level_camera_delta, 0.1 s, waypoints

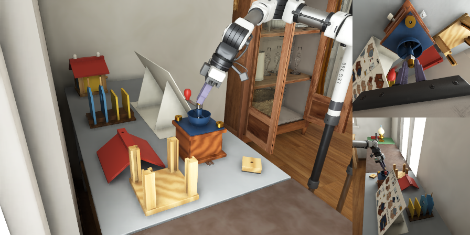R 81 326 846, -43 90 4, -9 0 -100, 17. Base. Camera 1288, 0 42 91, 100 0 0

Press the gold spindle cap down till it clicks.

R500495500500500500483 B501500500
